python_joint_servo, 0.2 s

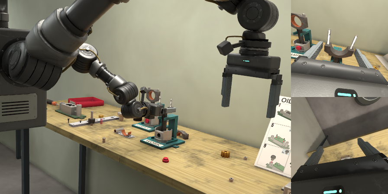R joints -20 138 -3 84 -63 47 103, 432 -619 1203, 0 0 -100, 0 100 0, 110. L joints 91 -7 -132 64 -36 -68 -14, 785 35 1032, 99 11 -7, 11 -99 1, 101. Torso joints 778. Base. Camera -214 -1024 1343, 63 76 -18, 77 -63 6
right.servo_j([-0.352, 2.400, -0.058, 1.468, -1.105, 0.814, 1.803])
right.gripper.move(0.110)
left.servo_j([1.585, -0.130, -2.306, 1.124, -0.622, -1.184, -0.246])
left.gripper.move(0.101)
torso.move(0.778)
base.move(0.000, 0.000, 0.000)

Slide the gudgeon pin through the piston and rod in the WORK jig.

right.servo_j([-0.350, 2.400, -0.058, 1.470, -1.106, 0.814, 1.803])
left.servo_j([1.590, -0.113, -2.271, 1.174, -0.658, -1.223, -0.237])
